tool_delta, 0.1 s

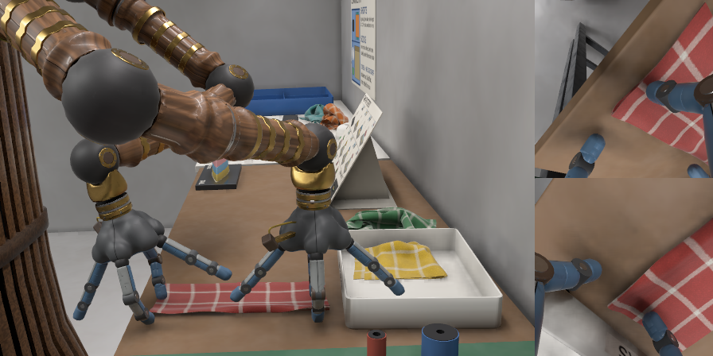R 67 498 1005, 0 100 0, 2 0 100, 70, tips 0 -45 179, 144 0 160, 0 44 179, -146 0 157. L -230 498 1024, 27 96 -1, 9 -2 100, 70, tips 0 45 179, 146 0 158, 0 -45 179, -146 0 157. Base. Camera 522, -1 26 97, 100 4 0

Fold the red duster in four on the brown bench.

R500496500500500500501t500500500i503500497m500501500r499500500 L500497500500500500499t500500500i500500500m500500500r500500500 B500500500
